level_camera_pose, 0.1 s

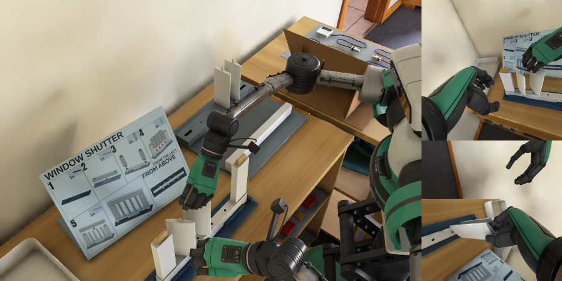R -44 933 669, -41 91 1, -4 -1 -100, 7, tips 14 35 126, 22 58 127, 5 56 127, -13 70 122, -27 73 109. L 8 867 477, -15 92 36, 98 19 -9, 44, tips 12 -17 124, 21 -76 126, 4 -77 125, -12 -77 121, -28 -79 109. Base. Camera 1174, 0 72 69, 100 0 0
R489733417459591501496499400007t500500500i500500500m500500500r500500500l500500500 L502717369485592536598519491044t500500500i500500500m500500500r500500500l500500500 B500500500

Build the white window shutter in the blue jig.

R489734417459591501497499400000t502518494i499491497m500488494 Lt500501500m499500500r500501500l501500500
